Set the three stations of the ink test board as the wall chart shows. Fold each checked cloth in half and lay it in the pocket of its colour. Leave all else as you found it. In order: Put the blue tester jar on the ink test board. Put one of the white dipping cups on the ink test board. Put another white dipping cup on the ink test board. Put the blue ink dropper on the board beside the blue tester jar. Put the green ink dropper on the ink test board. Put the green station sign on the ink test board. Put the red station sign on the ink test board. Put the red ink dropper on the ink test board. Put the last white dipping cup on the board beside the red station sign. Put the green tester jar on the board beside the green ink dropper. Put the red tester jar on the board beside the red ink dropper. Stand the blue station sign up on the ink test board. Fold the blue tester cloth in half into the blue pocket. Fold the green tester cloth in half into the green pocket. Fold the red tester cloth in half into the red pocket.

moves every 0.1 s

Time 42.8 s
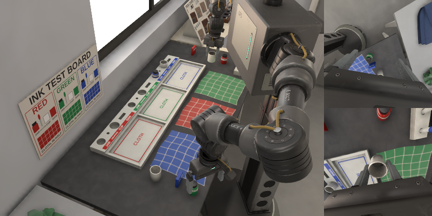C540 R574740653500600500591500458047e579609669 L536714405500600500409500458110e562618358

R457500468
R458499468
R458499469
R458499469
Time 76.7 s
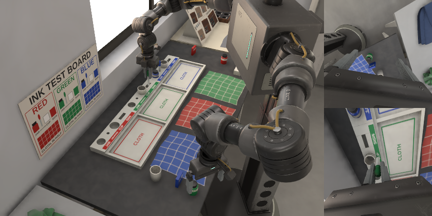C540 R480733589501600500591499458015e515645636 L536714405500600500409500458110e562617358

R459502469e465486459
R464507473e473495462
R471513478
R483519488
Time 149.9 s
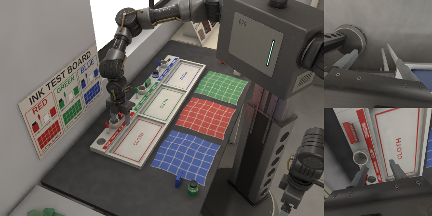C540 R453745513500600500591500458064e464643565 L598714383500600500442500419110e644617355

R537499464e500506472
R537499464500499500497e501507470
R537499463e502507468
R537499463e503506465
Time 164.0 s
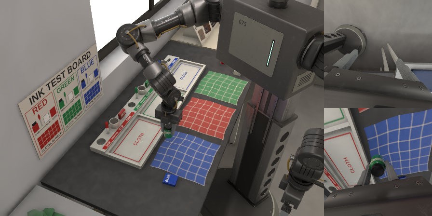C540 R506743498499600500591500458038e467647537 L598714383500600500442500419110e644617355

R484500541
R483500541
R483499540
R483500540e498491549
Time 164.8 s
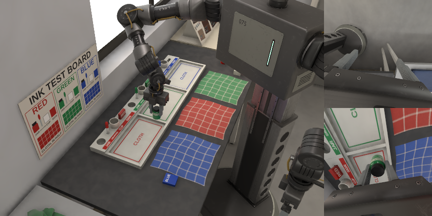C540 R492743530500600500591500458038e466642576 L598714383500600500442500419110e644617355

R477500537
R475500537
R473500536e512486539
R473499533500500500500
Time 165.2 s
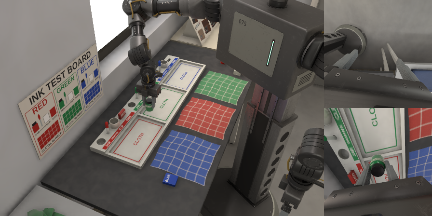C540 R483743544500600500591500458038e471638593 L598714383500600500442500419110e644617355

R470499530
R468500529
R466501528
R466502527
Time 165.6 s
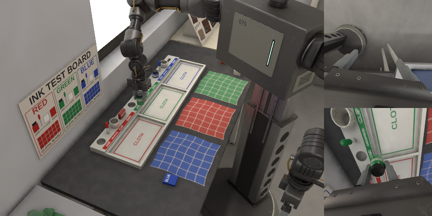C540 R470743556500600500591500458038e475634603 L598714383500600500442500419110e644617355

R470505523
R475509519
R484513512
R491514506
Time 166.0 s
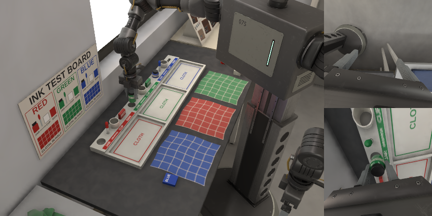C540 R461746564500600500591500458038e477634606 L598714383500600500442500419110e644617355

R497511501
R500507500
R501503500
R500501500
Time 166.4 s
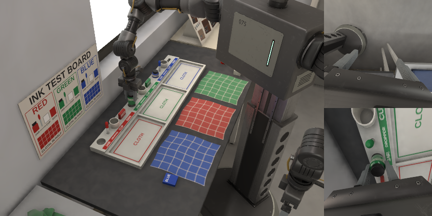C540 R460750564500600500591500458038e476636605 L598714383500600500442500419110e644617355

hold
R500500500
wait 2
R500500500
R500502500
R500503500
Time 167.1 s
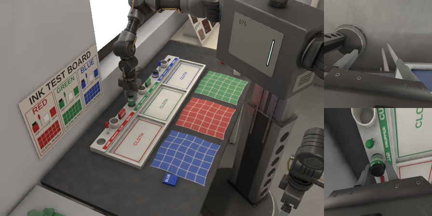C540 R460750564500600500591500458038e476637604 L598714383500600500442500419110e644617355

R500503500
R500504500
R500505500
R500505500
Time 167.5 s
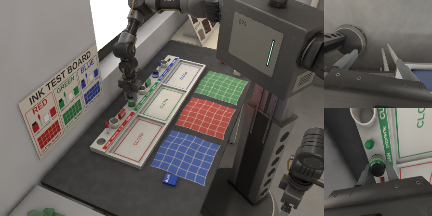C540 R460752564500600500591500458038e476638604 L598714383500600500442500419110e644617355

R500505500
R500505500e497502494
R500506500
R500505500
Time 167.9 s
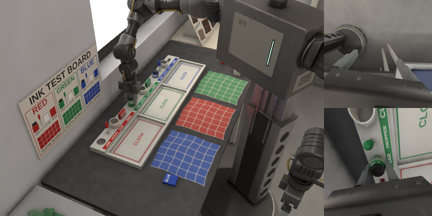C540 R459754564500600500591500458038e475638602 L598714383500600500442500419110e644617355

R501505500
R501505500
R500506500
R500506500
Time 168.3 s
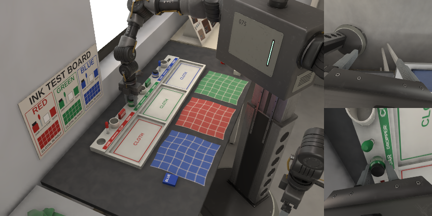C540 R460757564500600500591500458038e475640601 L598714383500600500442500419110e644617355

R500505500
R500505500
R500505500
R500504500
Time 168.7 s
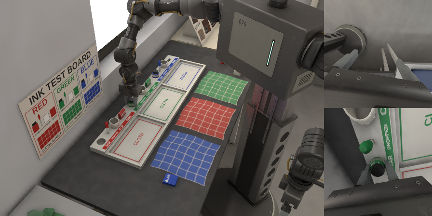C540 R460759564500600500591500458038e475641600 L598714383500600500442500419110e644617355

R500500500
hold
hold
hold
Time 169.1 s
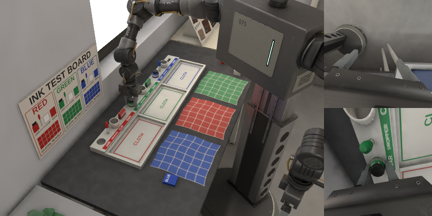C540 R459759564500600500591500458038e475641600 L598714383500600500442500419110e644617355

hold
hold
R501500500500500500520
hold
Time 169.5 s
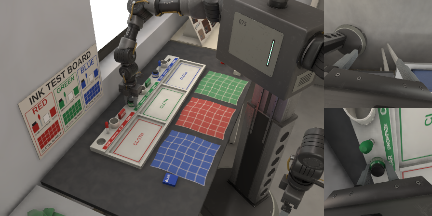C540 R460759564500600500591500458038e475641600 L598714383500600500442500419110e644617355

hold
hold
R500497500
R500485500
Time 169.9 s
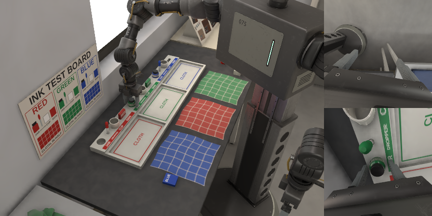C540 R460758564500600500591500458058e475641601 L598714383500600500442500419110e644617355

R500472500
R499465500
R500467500
R500480500
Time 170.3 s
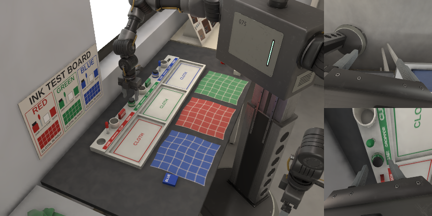C540 R460747564499600500591500458058e477635606 L598714383500600500442500419110e644617355

R500492500
hold
hold
R501499500
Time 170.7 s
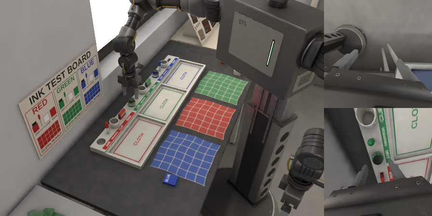C540 R460745564500600500591500458058e477634607 L598714383500600500442500419110e644617355

R506496499
R512491497
R521487497
R529485500
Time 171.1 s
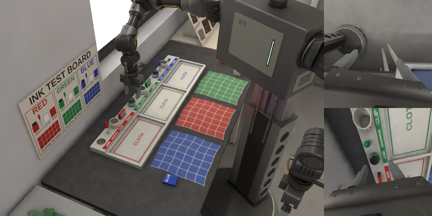C540 R464742563499600500591500458058e478633608 L598714383500600500442500419110e644617355

R535487510
R536491521
R535496530500500499500
R533499534
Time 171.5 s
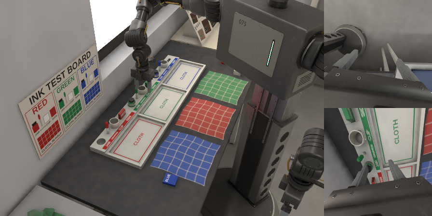C540 R478738570500600500591500458058e485630618 L598714383500600500442500419110e644617355

R531501535
R531501535
R531501535
R532500536
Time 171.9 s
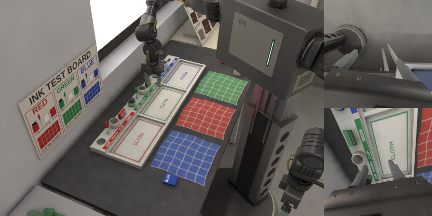C540 R490738583500600500591500458058e497627629 L598714383500600500442500419110e644617355

R531501536
R531501536e536487523
R530501536e533485521
R530501536500500500500
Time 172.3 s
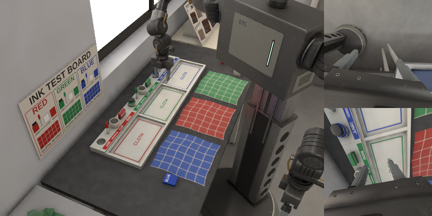C540 R502739597500600500591500458058e510622639 L598714383500600500442500419110e644617355

R530501537
R530501537
R529501537e520480508
R529501537e511480503
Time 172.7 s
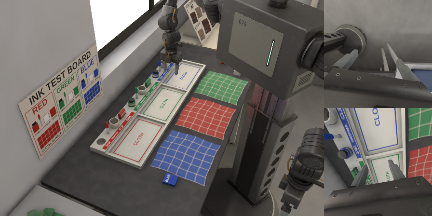C540 R514739612500600500591500458058e520615643 L598714383500600500442500419110e644617355

R529501538e503483499
R528501537e498487497
R528501538e491489495
R529502538e487497494
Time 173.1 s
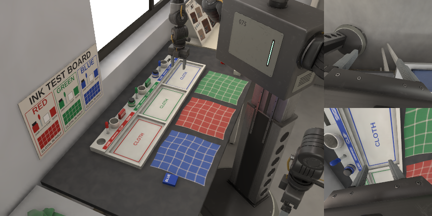C540 R525740626500600500591500458058e520609643 L598714383500600500442500419110e644617355

R530502537e485503494
R530502535e482512493
R531502534e478522491
R533502534e474535488
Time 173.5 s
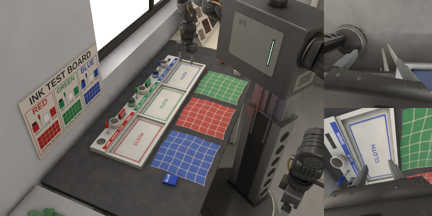C540 R537740641500600500591500458058e513613640 L598714383500600500442500419110e644617355

R534502532
R535502531
R536503529
R538503528
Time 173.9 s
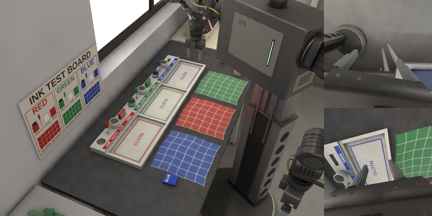C540 R551741653501600500591499458058e507632636 L598714383500600500442500419110e644617355

R539502526e523542505
R540502525e531533509
R541501524e536525511
R542502523e539521511
